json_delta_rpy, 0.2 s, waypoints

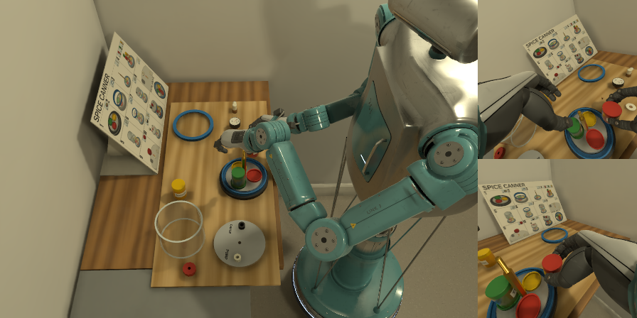R 411 -155 104, 62 34 -71, 48 -88 0, 36, tips 15 21 124, 24 72 125, 6 71 125. L 467 -53 200, -7 -32 -95, -96 27 -2, 52, tips 15 -13 125, 21 -80 125, 4 -80 125. Base. Camera 478 749 1180, -1 -62 -79, -100 3 -1

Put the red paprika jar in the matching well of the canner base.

{"right": {"position": {"x": -0.5, "y": 50.1, "z": -1.0}, "rotation": {"roll": 0.2, "pitch": 0.1, "yaw": 0.2}, "grip": 0.22, "thumb": {"thumb_x": 1.2, "thumb_y": 15.0, "thumb_z": -2.9}, "index": {"index_x": -1.0, "index_y": -8.3, "index_z": -1.9}, "middle": {"middle_x": -0.2, "middle_y": -7.5, "middle_z": -2.2}}, "left": {"position": {"x": -0.2, "y": 0.3, "z": -0.1}, "thumb": {"thumb_x": 0.0, "thumb_y": -0.2, "thumb_z": 0.0}, "index": {"index_x": -0.1, "index_y": -0.7, "index_z": 0.0}, "middle": {"middle_x": 0.0, "middle_y": -0.1, "middle_z": 0.0}}, "base": {"forward": 0.0, "left": -0.2, "turn_left": 0.0}}
